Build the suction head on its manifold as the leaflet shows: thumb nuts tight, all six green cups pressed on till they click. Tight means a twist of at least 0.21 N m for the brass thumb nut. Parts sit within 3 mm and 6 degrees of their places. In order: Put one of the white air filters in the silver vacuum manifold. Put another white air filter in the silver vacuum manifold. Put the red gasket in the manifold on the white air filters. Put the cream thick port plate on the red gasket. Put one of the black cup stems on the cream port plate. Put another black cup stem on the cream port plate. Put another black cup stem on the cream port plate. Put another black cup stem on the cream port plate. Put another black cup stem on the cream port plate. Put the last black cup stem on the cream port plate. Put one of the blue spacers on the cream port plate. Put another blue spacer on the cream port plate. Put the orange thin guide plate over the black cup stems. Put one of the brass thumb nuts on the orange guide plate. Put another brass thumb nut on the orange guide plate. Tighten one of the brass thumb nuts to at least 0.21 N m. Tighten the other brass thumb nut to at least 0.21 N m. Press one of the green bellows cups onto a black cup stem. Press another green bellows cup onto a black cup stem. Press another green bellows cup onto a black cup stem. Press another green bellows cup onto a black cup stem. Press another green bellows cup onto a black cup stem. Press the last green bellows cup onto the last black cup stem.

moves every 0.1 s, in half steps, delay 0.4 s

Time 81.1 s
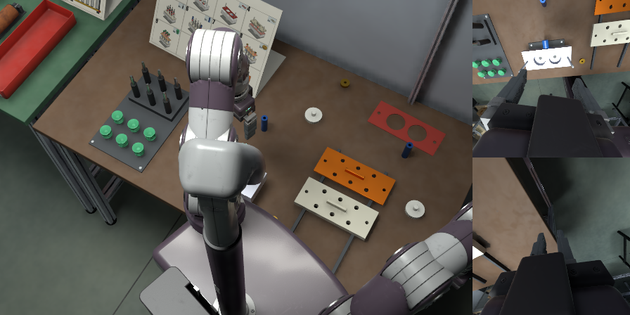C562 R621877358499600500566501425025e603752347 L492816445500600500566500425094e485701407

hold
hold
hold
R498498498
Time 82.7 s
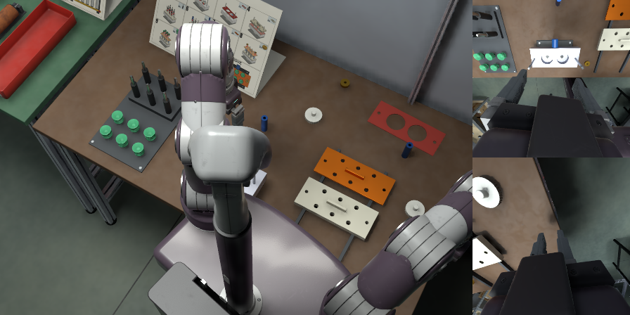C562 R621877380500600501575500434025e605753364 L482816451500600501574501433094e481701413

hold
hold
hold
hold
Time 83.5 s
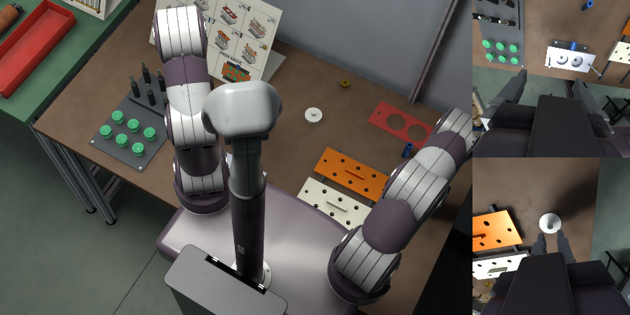C562 R616877411500600500584500446025e602753396 L467816458500600501584500446094e471701421

hold
hold
R499508506 L519514506500500500460
R497518512500498500500 L542532515500500500460
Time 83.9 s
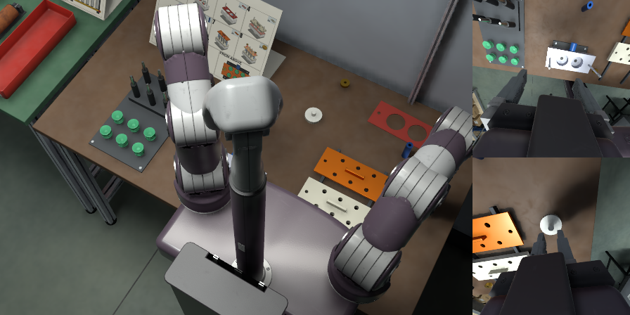C562 R616878411500600500584500446025e602753396 L467816460500600500584500446094e471701422

R498514508 L562546524500500500460
L573554529500500500471
L578558528
L578558526
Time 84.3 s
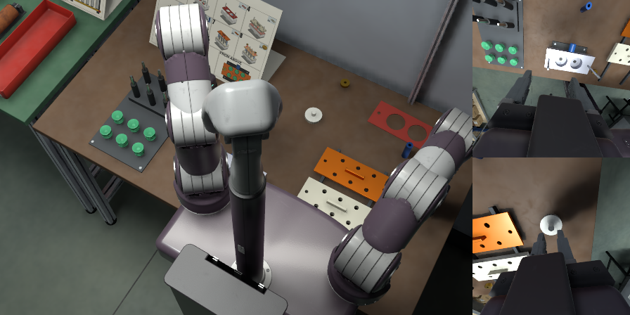C562 R616879412500600500585500447025e602755397 L471820461500600500584500446054e473703425

R498498498 L580558528
L579560530
L579560530
L579558530
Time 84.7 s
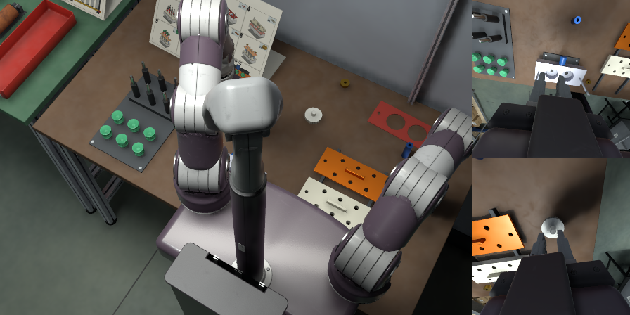C562 R616880413500600500585500447025e602756397 L487832468499600500584501446025e483712438

L580558528
L580560528502498498500
L579560530
L579558530
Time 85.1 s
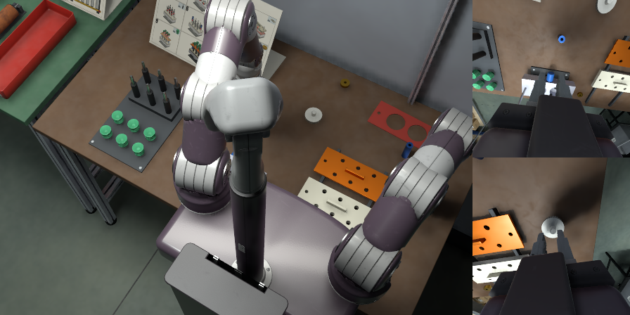C562 R616880413500600500585500447025e602756397 L502843474499600499584501446025e492721445

L579558530501500496500
L579560530
L579560532
L579558530
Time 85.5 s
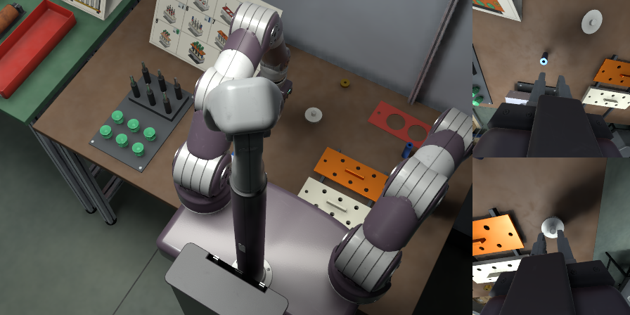C562 R616880413500600500585500447025e602756397 L519856480499600500585501447025e504735452

L575556529
L568550526
L553538520
L536526514502498498500
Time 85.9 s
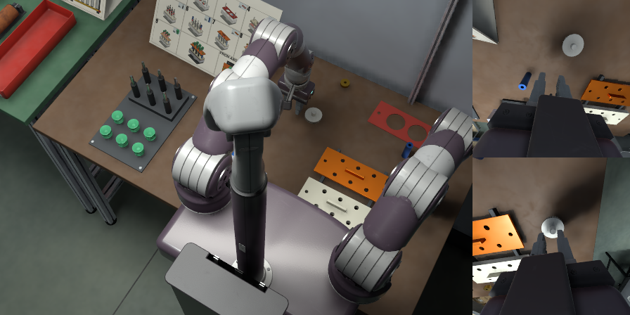C562 R616880413500600500585500447025e602756397 L536869487499600499585500447025e514752455

L519514506
hold
hold
hold
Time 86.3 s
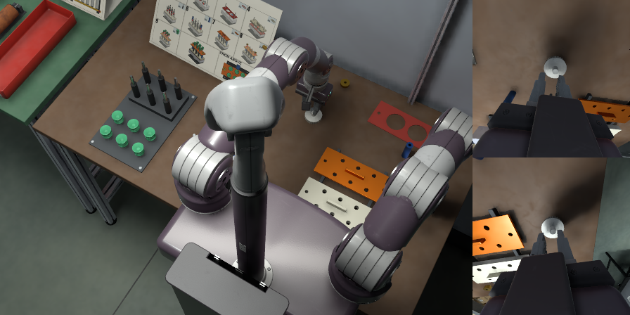C562 R616880413500600500585500447025e602756397 L549879492499600499585500447025e521769455

hold
hold
hold
hold
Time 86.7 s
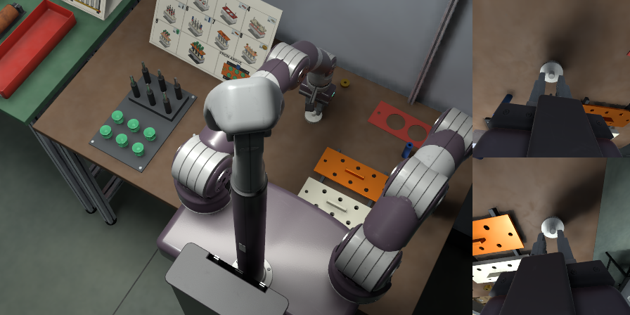C562 R616880413500600500585500447025e602756397 L551880493500600500585500447025e522773454

L498496498
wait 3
R502510498 L498506498
R507524497 L498514498
R505528497 L499520496
R500522498 L498522498
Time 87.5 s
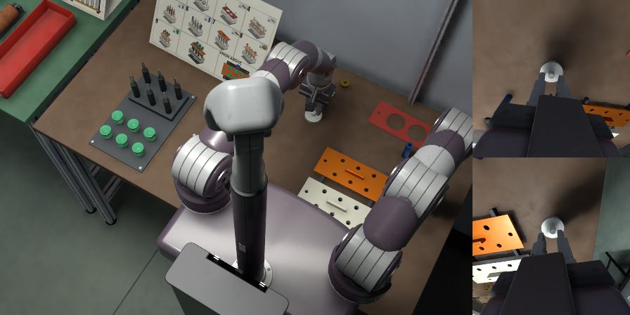C562 R616880413500600500585500447025e602756397 L551880493500600500585500447025e522773454

R498516500 L498518498
R498510500 L497512497
R498504498
R498500498
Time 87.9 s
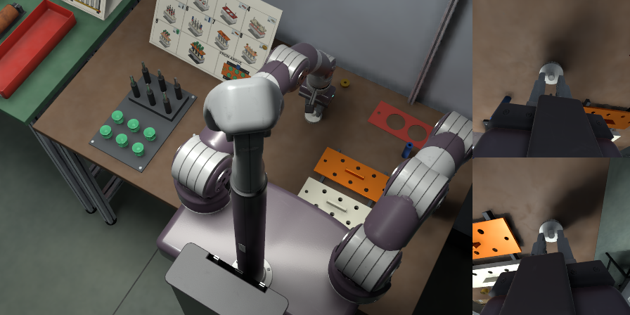C562 R617885413500600500585500447025e603761397 L551883493500600500585500447025e522777454

hold
hold
hold
hold
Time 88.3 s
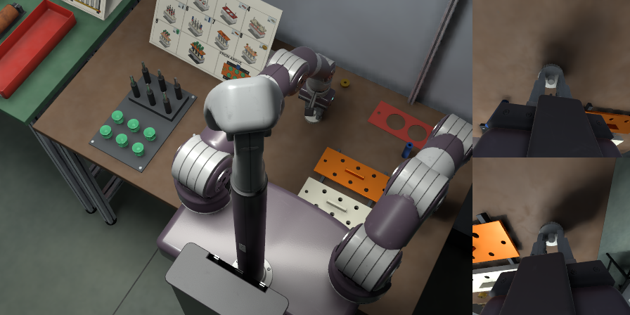C562 R617887413500600500585500447025e603763397 L551886493500600500585500447025e522779454

R498498500
hold
hold
R498498500500500500475 L498498500500500500475
hold
hold
L498498498
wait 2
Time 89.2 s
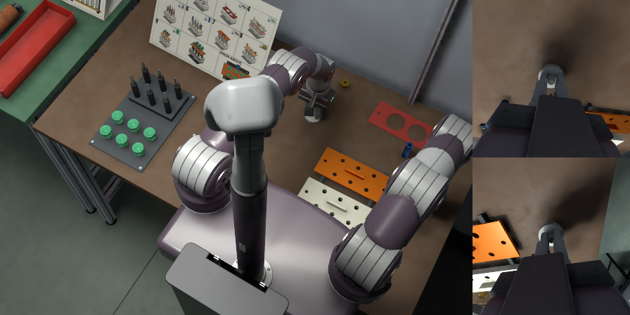C562 R617887413500600500585500447013e603763397 L551886493500600500585500447013e522779454

R498494498 L498496498
R498480498 L498488498
R494466501 L497474495
R471454512 L482456482
R443448524 L463442465
R420454535 L444440448
R406462543 L432446438
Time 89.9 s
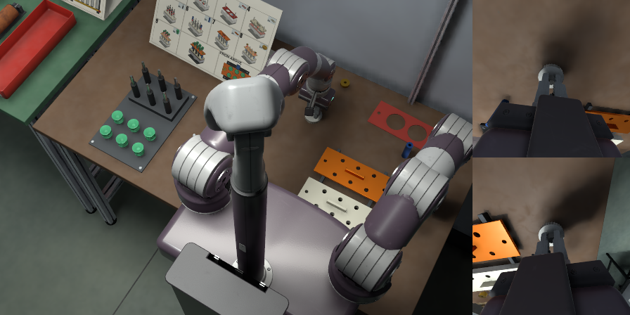C562 R617886413500600500585500447012e603761397 L551885493500600500585500447012e522778454

R403468548 L429450435498502502500
R403468548 L431452433
R404468546 L434454436
R406468546 L439458441
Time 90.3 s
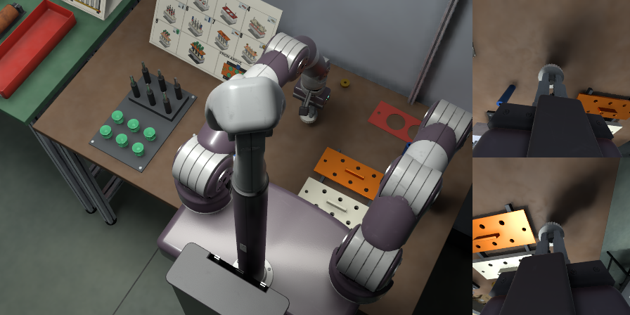C562 R607876418500600500585500447012e594752401 L545875486501600501585500447012e520761453

R408470543 L453466453
R413472540 L467476466
R431478532500500500500 L482486482
R454484524
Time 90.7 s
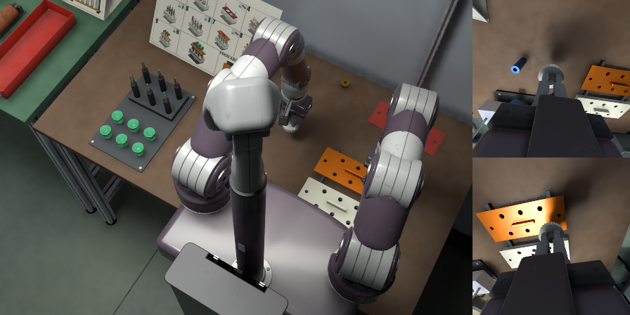C562 R586869428501600500585500447012e578746407 L530865473501600501585500447012e514744449

R477492511
R491496502
hold
hold
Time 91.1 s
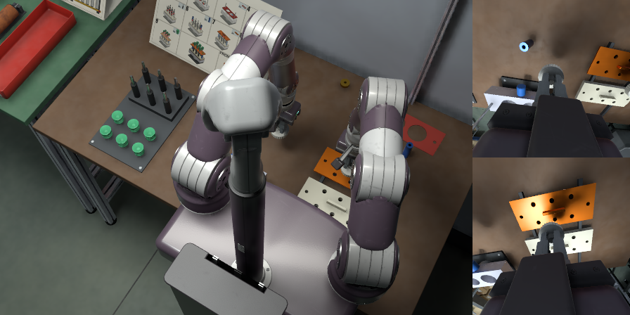C562 R569864437501600500585499447012e564742409 L522860466500600500585500447012e510737447

hold
hold
R502500498
R503500497 L501498496
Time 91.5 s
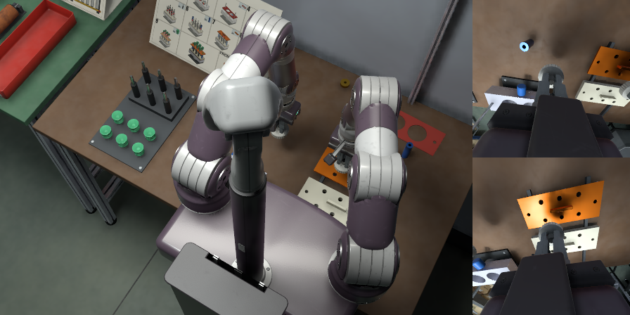C562 R566863438500600500585500447012e562742410 L523860466500600500585500447012e510737447

hold
hold
hold
hold
B494504500
